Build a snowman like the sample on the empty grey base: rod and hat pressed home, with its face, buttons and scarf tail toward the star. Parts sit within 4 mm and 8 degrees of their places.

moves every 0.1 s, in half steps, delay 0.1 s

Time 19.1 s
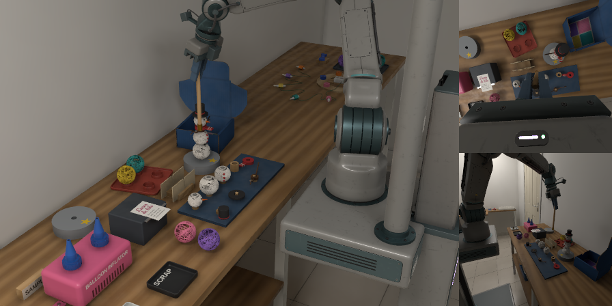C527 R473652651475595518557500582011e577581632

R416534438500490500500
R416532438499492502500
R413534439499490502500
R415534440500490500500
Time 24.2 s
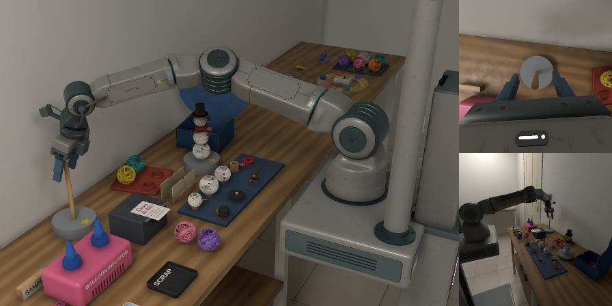C527 R390696596471595508530501595072e493628607

hold
hold
hold
R500474500
R504446500
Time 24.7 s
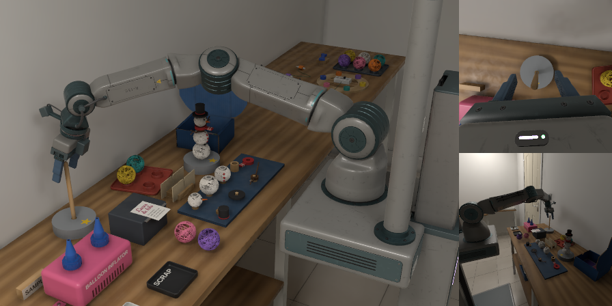C527 R390696596471595508530501595072e493628608

R522428507502500504500
R544434517503502507500
R571464530503504509500
R590502537504506512500e583434575
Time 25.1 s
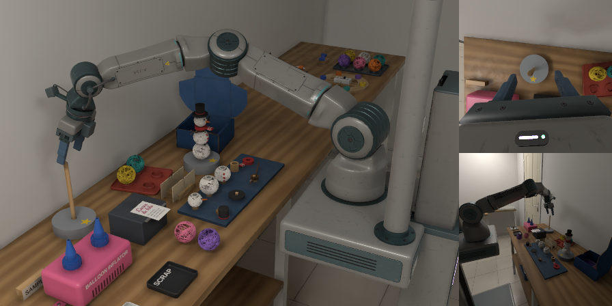C527 R396682598467594510531500595072e498619611

R600528541504508512500
R599536538504506512500
R599540535504506512500
R599542535504506512500
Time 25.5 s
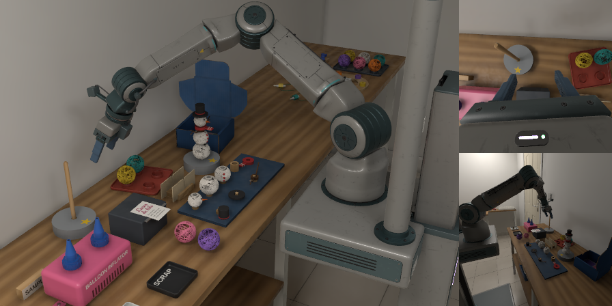C527 R416688607459590516536500593072e516605625

R599542538506506513500e565456518
R599542538507506512500e560466517
R598542537505506510500e555478521
R598542537505506510500e555494533
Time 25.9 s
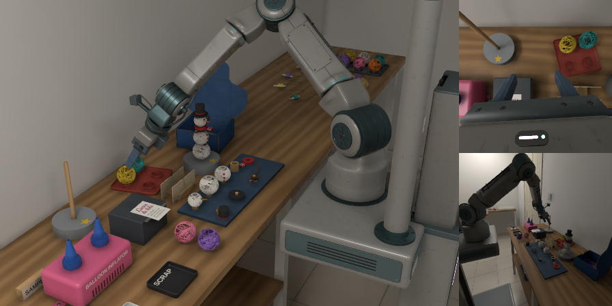C527 R437696615451584522540499592072e530595629

R598542537506508513500
R596540539506508513500
R596540539506506513500
R597540539507506512500
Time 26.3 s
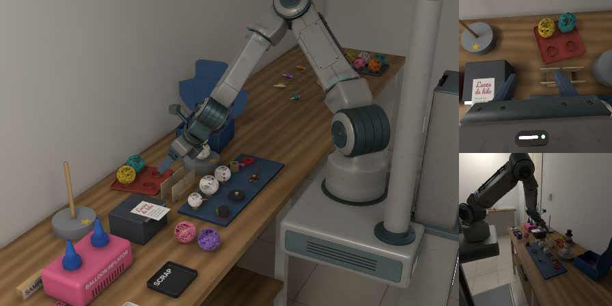C527 R458705623444578528545500589072e542596638

R595540538507506512500
R589538536507506512500
R571530527505504510500
R550520518505504508500
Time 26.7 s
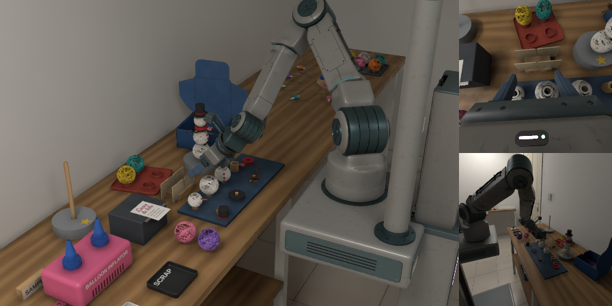C527 R477713631439571534549500587072e557607650

R525510509
hold
hold
hold
R499518502500498500500
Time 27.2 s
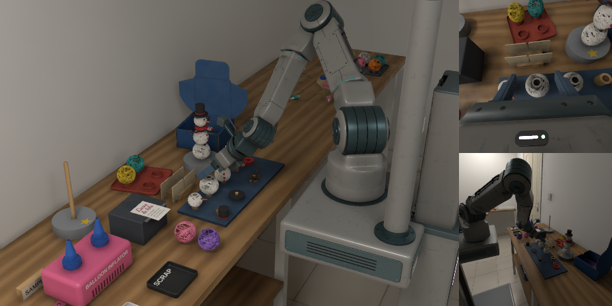C527 R482715632437569536550500587072e563611654

R499536502
R499550502
R500552500
R500544500
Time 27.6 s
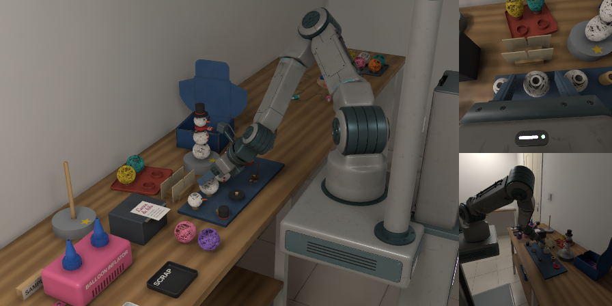C527 R482721633437569535549500587072e562619657

R500532500
R500518500
hold
hold
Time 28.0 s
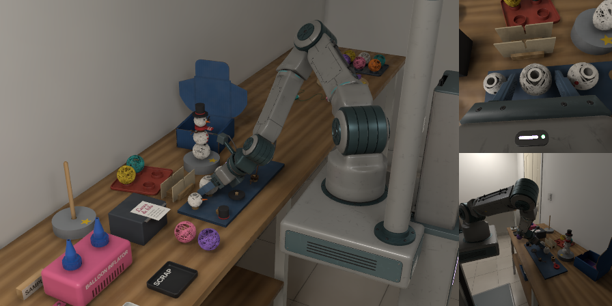C527 R482728633437569535549500587072e560627660

R500498500500500500482
hold
hold
hold
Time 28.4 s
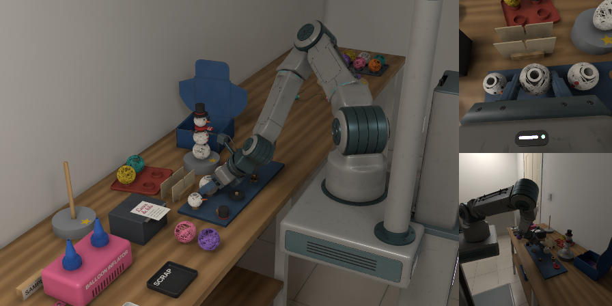C527 R482728633437569536549500587055e560627660

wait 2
R500474500
R496446500
R473426490500498500500
R446420480500494500500
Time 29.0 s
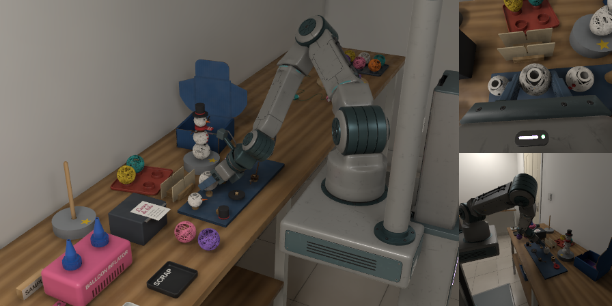C527 R481723633437569535549500587055e561621658

R424424470500492500500
R416432465500492500500
R411438464500492500500
R409442465500490500500
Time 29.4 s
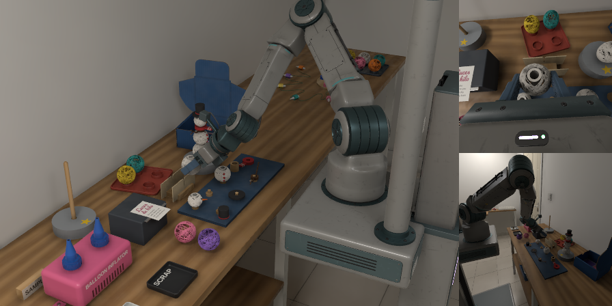C527 R467707627435569532545500589055e553605648

R407446464500490500500
R406448461500490500500
R406446461500490500500e453474455
R407446464500490500500e454480456
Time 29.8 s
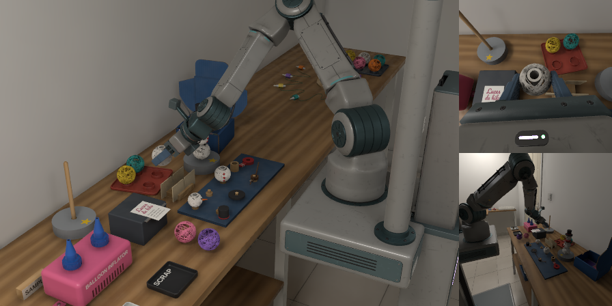C527 R448696619434569528538500592055e542596638

R407448464500490500500e454484456
R405448462500492500500e453488455
R406450461500492500500
R405452462500492500500
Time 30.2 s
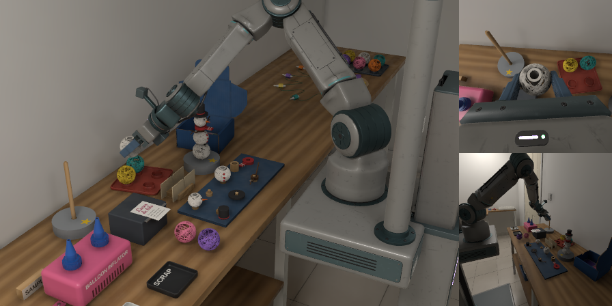C527 R428685611432570523532499595055e532592628

R402458463499490502500
R402464460499492502500
R402478460500494500500
R403488461502494501500e434550476
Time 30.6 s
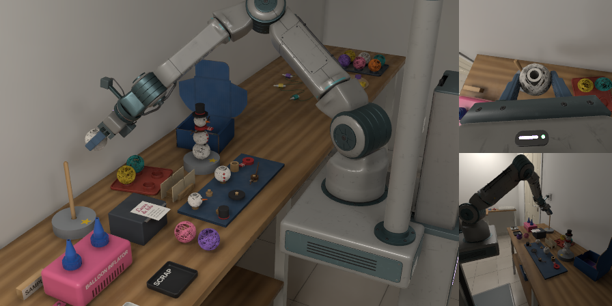C527 R407676603431570518526500597055e521595620

R424502470
R449510484500498500500
R475508491
hold
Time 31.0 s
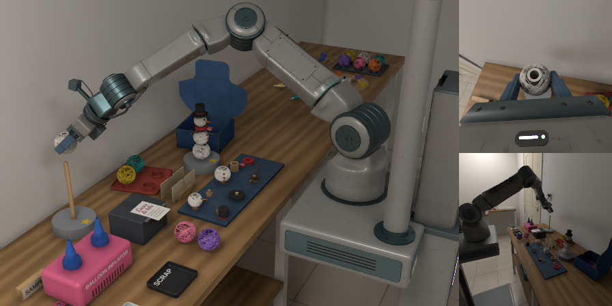C527 R391676596431571516523500597055e509604615

hold
hold
hold
hold
R499518502
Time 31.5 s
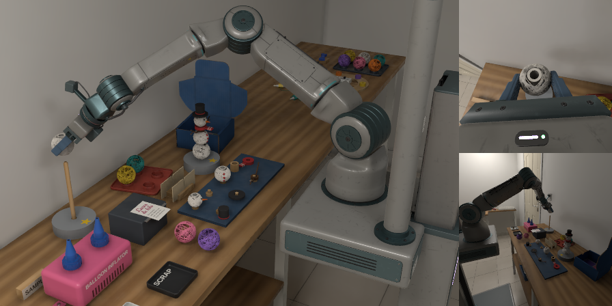C527 R390676596431571516523500597055e508605615

R499538502501500503500
R499546502
R500544500
R502556501
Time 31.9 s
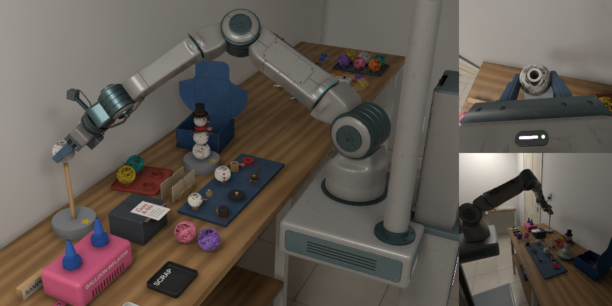C527 R389682596430570516523500597055e506607615

R500576500
R500590500
R500596500
R500596500
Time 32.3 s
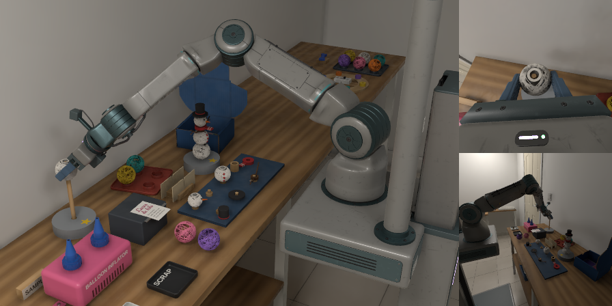C527 R389697596430570517523500597055e502615616

R500594500e479570510
R500588500
R501578503
R500556500500500500497
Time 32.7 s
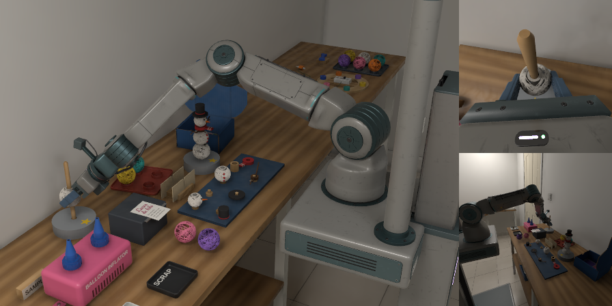C527 R389717596430570517523500597056e498629617

R500536500
R500516500
hold
hold
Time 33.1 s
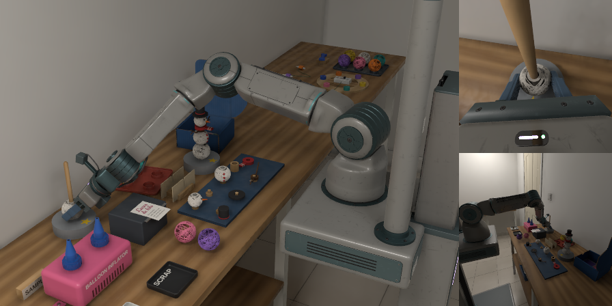C527 R389726596430570517523500597056e496635617

hold
hold
hold
R500500500500500500511
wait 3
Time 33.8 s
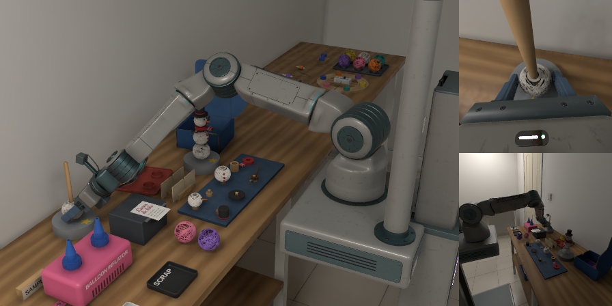C527 R389726596430569517523500597066e496636617

R500484500
R500460500
R503430502
R509406504500502500500
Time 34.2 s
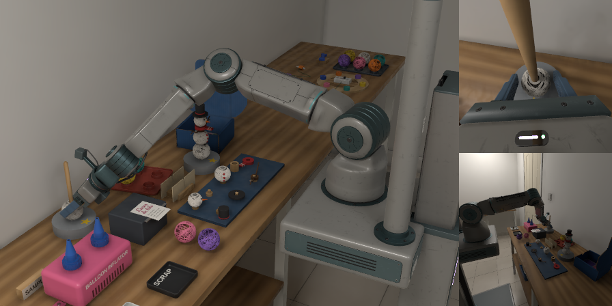C527 R389721596430570517523500597066e497633617

R526400512499506497497
R551410524499510497500
R575430534499514497500
R593454544498516496500e563432531
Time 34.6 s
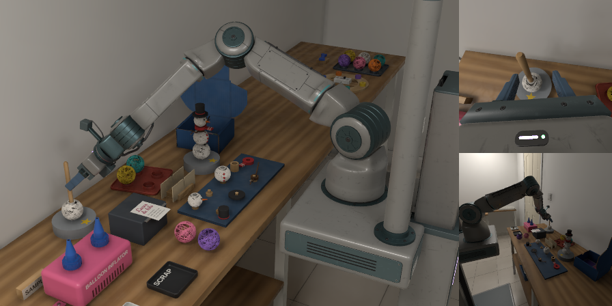C527 R397701600432570520528500596063e504616618

R601474546498518496500e565444532
R604488549499520494500e563452529
R606496550499520494500
R607502548498520496500
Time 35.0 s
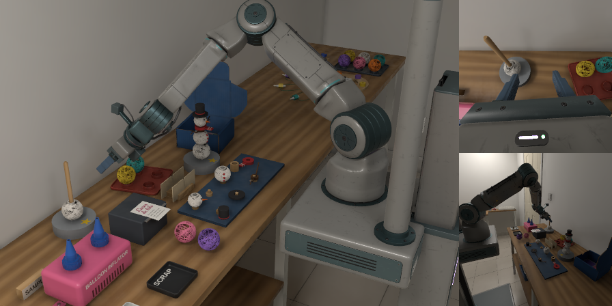C527 R418695609437572528540500592063e517603625

R609504549498520496500
R609504549499520494500
R607502548496520495500
R607502548496520495500e565468514
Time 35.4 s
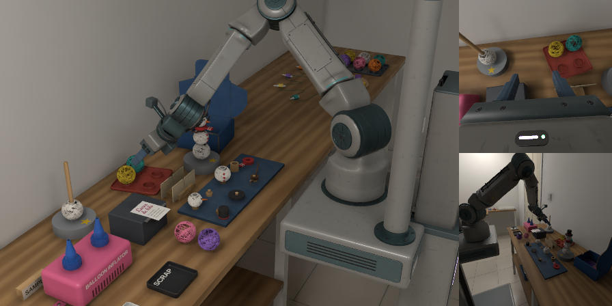C527 R441696619443574536553500585063e531594628

R607504548498520496500e565472514
R607504548498520496500e567472507
R607502548498520496500e568470501
R607502548498520496500e568470499
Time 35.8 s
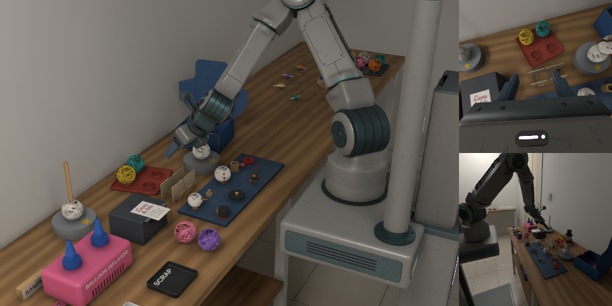C527 R464696629451576542565500576063e545587631

R606504550496520495500e566474497
R604508553496520495500e566478497
R580516557498518496500e551496509
R540532559497514498500
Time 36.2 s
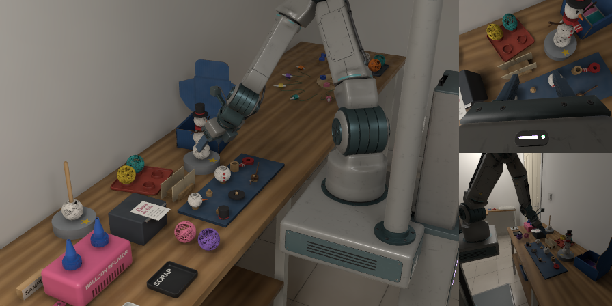C527 R486697640459578546575500566063e560582631

R512556555498510499500
R507582540499506497500
R514584523501504498500
R518566512500504500500
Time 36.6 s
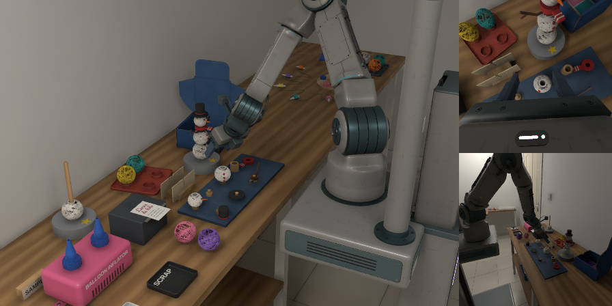C527 R490711650463580548579500561063e562591641

R518540505
R509516501
hold
hold
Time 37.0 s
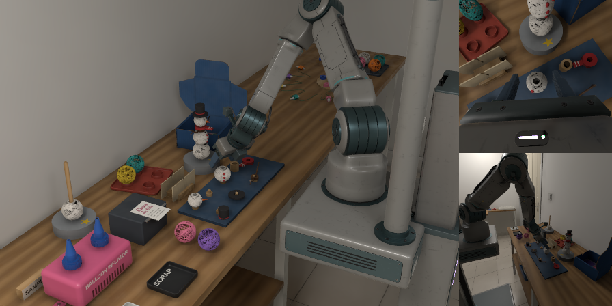C527 R493718652464580548580500560063e561601648

hold
R500516500
R500534500
R502546501
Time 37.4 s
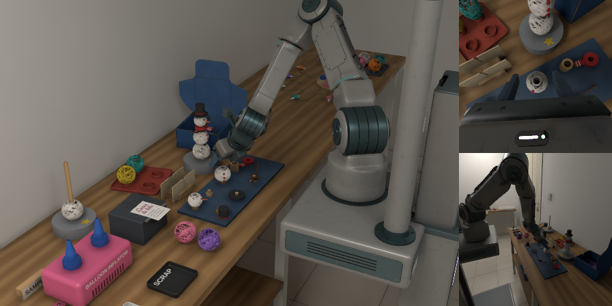C527 R493720651464580548580500560063e561602648

R502546501500502500500
R501540498
R498528499
R500514500
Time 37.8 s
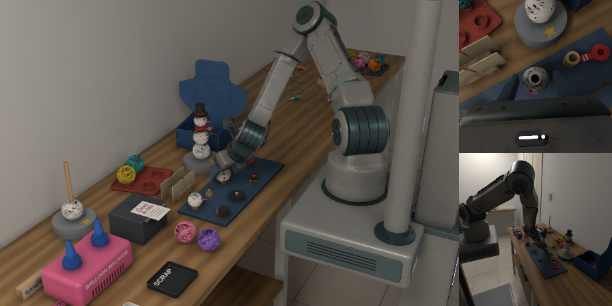C527 R493729651464580549580500559063e558612653

hold
R500500500
R500500500500500500483
hold
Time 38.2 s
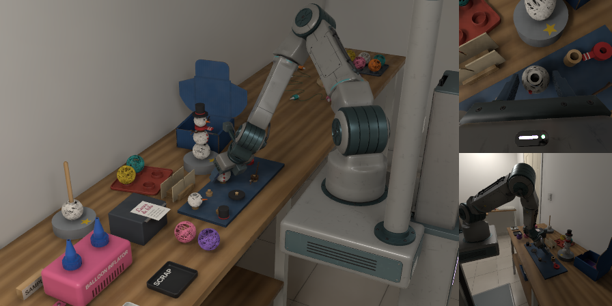C527 R493730651464580549580500559063e558614654

hold
R500500500500500500497
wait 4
R498472499
R495444497500498500500
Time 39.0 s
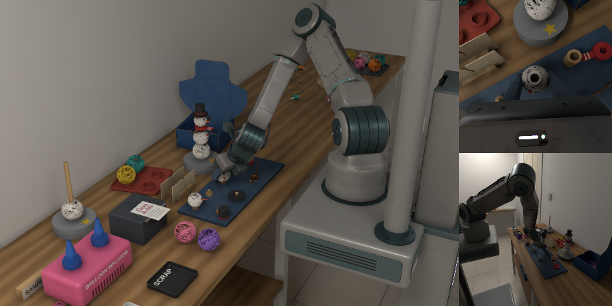C527 R493730651464580549580500559047e558614654

R472426484500490500500
R443422470500484500500
R422428459501478498500
R413436454501476498500e466452454
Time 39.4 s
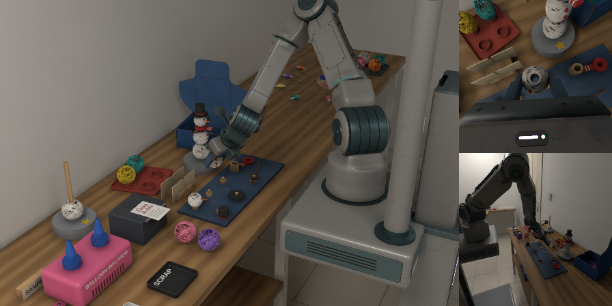C527 R485714647460580546575500566047e557600646

R408444450500474500500e465464458
R406448451499472502500
R405452448500472500500
R405452448500472500500
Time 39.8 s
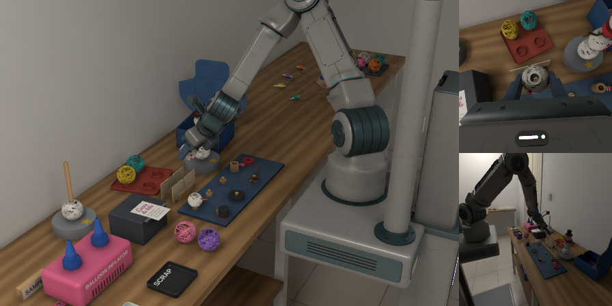C527 R465703637453580537561499579047e549591636

R405452448500472500500
R407452449500472500500e462488466
R407452449500472500500
R407454449499472502500
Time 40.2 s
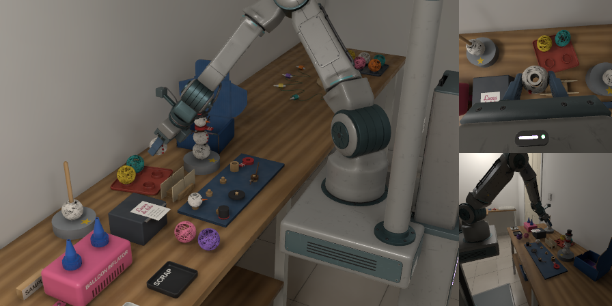C527 R445693626447580527544499590047e540586627

R405454448499472502500e463508481
R406454446500474500500e463520495
R406456446500474500500
R405458448500474500500
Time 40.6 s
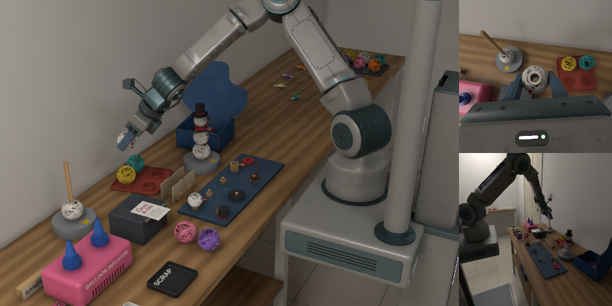C527 R425683614443581515525499597047e532588623

R403464447500474500500
R403472447500476500500
R403484447502480501500
R407494449501484503500
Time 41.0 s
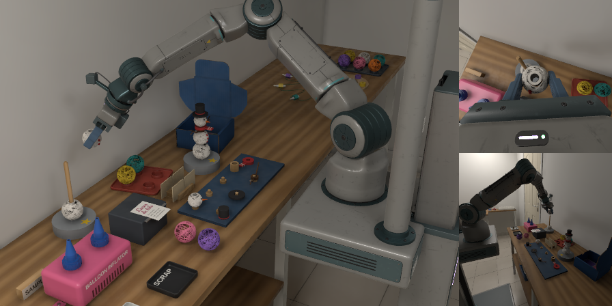C527 R404676603442581504507500600047e521598624

R425504458499490502500
R448512474
R474508488502498501500
hold
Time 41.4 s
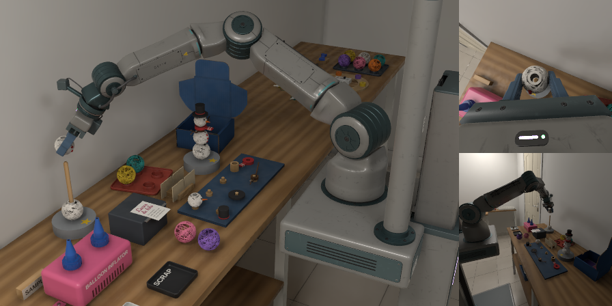C527 R390678595441581500501500600047e508609619

hold
R502500501
R500504500
R500518500
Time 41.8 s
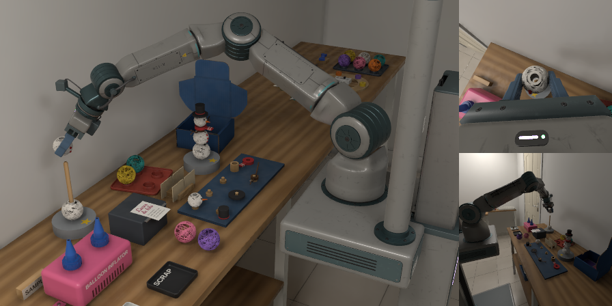C527 R390678595441581501500500600047e507610619

R502536501497502501500
R500542500
R500540500
R500550500
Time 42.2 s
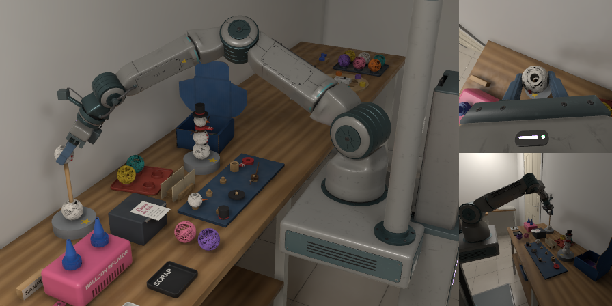C527 R390685595441581500501501600047e506612619

R500568500
R500582500
R500586500
R501582498e483540501
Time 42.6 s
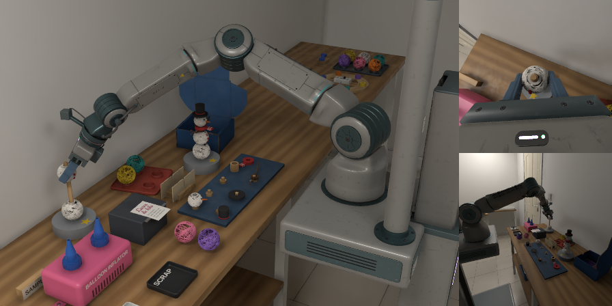C527 R390700595441581500502501600047e503618619

R502572501
R502552501
R500532500
R501516498
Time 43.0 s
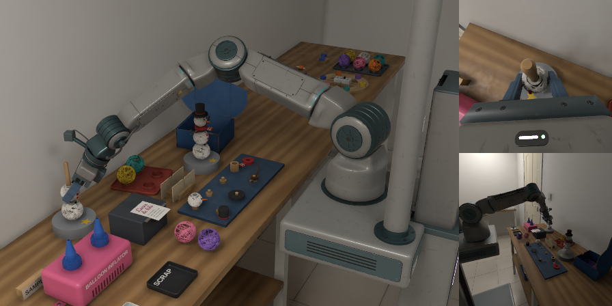C527 R390713595441581500502501600047e500625619

hold
hold
R500500500500500500511
hold
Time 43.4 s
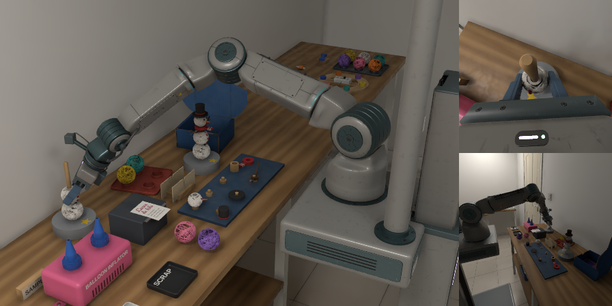C527 R390714595441580500502501600047e499626618

hold
hold
R500494500
R500474500
R503448502
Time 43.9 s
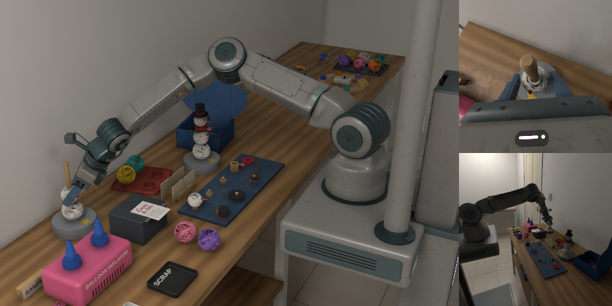C527 R390714595441580500502501600058e499626618

R522432510500496500500
R546430518500494500484
R572456532501490498500
R591486540501486498500
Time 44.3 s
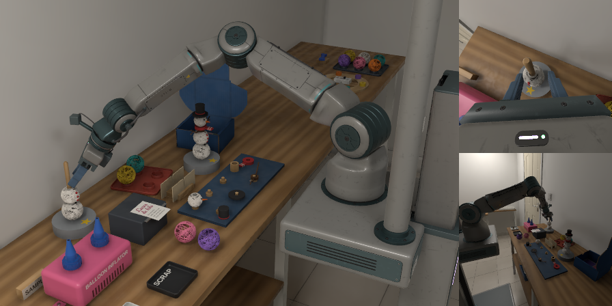C527 R396700598440580499499500600042e505617622

R600508544500486500500
R602514545500486500500e577474554
R603520543498486499500e578482553
R600524544498486499500e577486547
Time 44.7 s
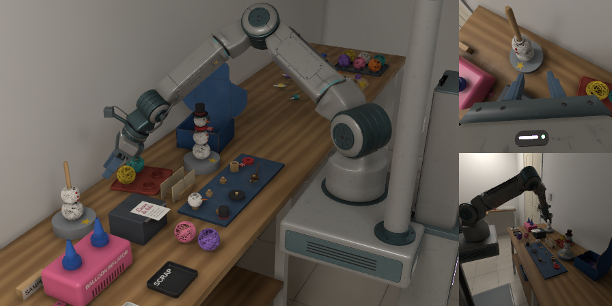C527 R417701607441580493488500599042e521607632

R600522544500486500500
R600522544501484498500
R600522544499484497500
R600524544498486499500
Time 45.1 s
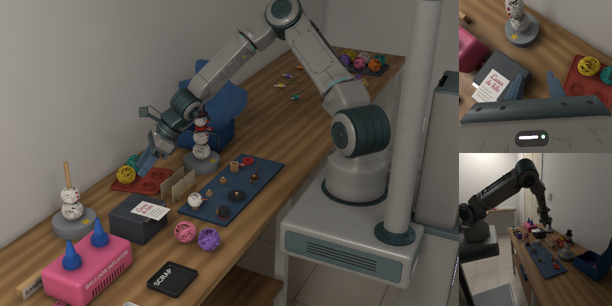C527 R439706616442581487477500597042e537604641

R600524544500486500500
R600522541500486500500
R599522542500486500500
R600524544500486500500
